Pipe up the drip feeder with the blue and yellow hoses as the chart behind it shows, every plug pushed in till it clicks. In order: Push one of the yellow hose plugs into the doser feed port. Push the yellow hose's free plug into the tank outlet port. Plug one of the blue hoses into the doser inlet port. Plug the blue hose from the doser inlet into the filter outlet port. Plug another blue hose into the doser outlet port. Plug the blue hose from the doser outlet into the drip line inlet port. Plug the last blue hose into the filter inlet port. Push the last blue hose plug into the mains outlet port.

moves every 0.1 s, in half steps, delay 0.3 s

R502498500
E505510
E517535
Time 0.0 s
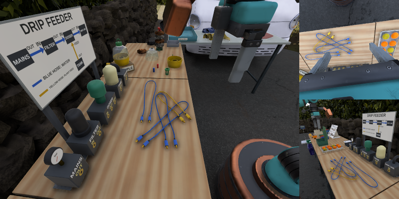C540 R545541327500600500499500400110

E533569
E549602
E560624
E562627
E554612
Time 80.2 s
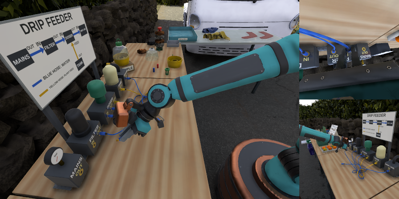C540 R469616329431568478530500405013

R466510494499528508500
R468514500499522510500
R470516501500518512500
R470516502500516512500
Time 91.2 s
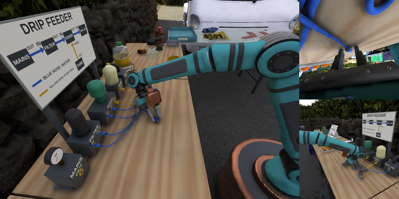C540 R507632367543564436583500556030

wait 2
R501480498503506502500
R499458497508512506500
R496428495514524507500
R490414489518532509500
R483422478515540506500
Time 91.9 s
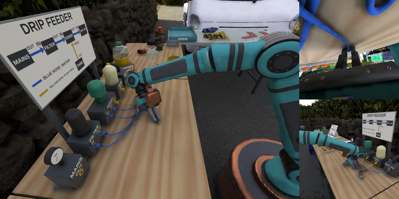C540 R507632367543564436583500556013

R475442467511544506500
R468466453507546503500
R464480447503546503500
R464488442501544502500
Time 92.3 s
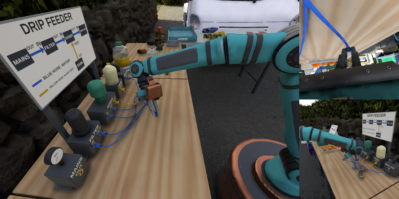C540 R505619366529572436591499540013

R463494441500546502500
R462498440500546500500
R460500439500546500500
R462500438500546502500
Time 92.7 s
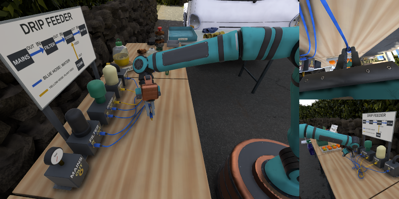C540 R499615357510574433599500514013

R462500439500546502500
R463500438500546502500
R461498441500546502500
R463500442501546502500
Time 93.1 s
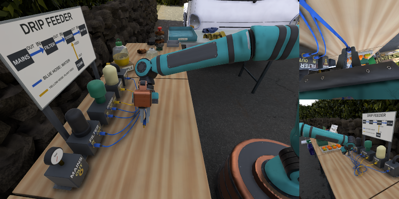C540 R492615347491574433599499486013

R462500442500546500500
R463500442500546500500
R463500443500546500500
R462500443501546502500
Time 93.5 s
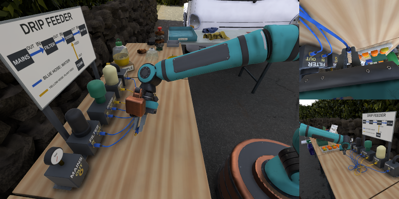C540 R485615337473574439591500459013

R463498446501546502500
R464500444501546502500
R464502446501546501500
R466502445501544501500
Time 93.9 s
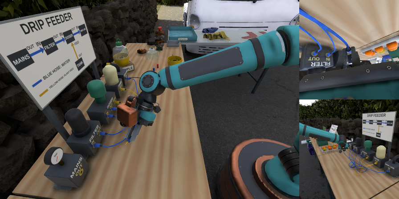C540 R478616327457574448576499435013

R466500446502544501500
R466498446500544500500
R465498448500546500500
R466500448499546502500
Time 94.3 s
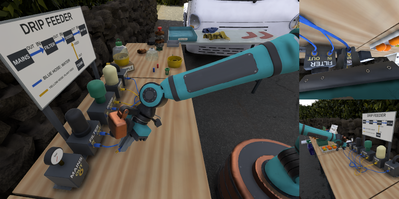C540 R471616317445574463555500417013

R465500449499546502500
R463504452499546504500
R461506459500544506500
R456516472500540512500
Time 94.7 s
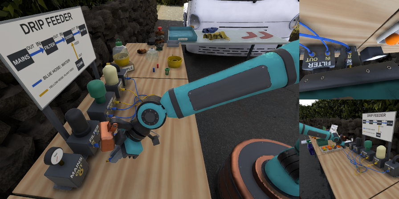C540 R465617308437575479531500405013

R452522483500536516500
R452528494499530518500
R458524500500522518500
R472516501501514514500
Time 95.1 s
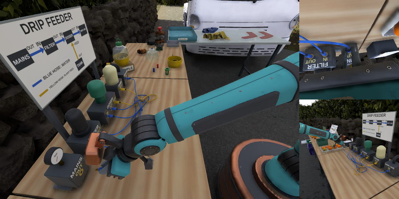C540 R457618300431572497505500400013

R486506503
hold
hold
hold
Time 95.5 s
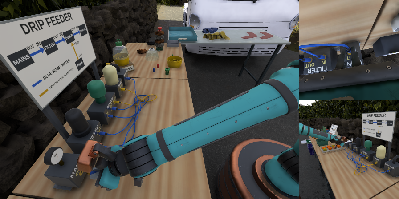C540 R450623299425565508490500401013

hold
hold
hold
R503498506
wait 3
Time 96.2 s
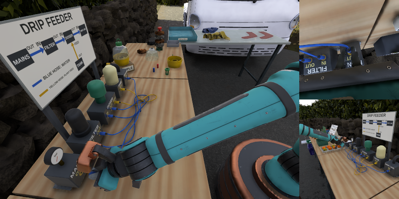C540 R449623300424564509489500401013

hold
R490496501
R478496500
R472496501
R476498503
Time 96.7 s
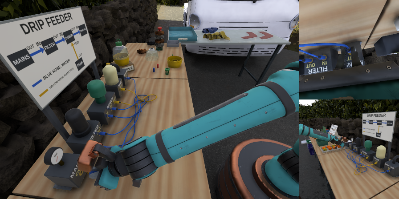C540 R449624300424564509489500401013

R482494502
R484496504
R488498501
hold
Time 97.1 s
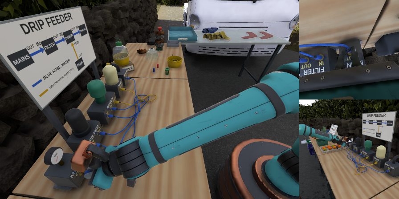C540 R444623300424564509489500401013

hold
R486498502
R476498503
R470498505
R470498505
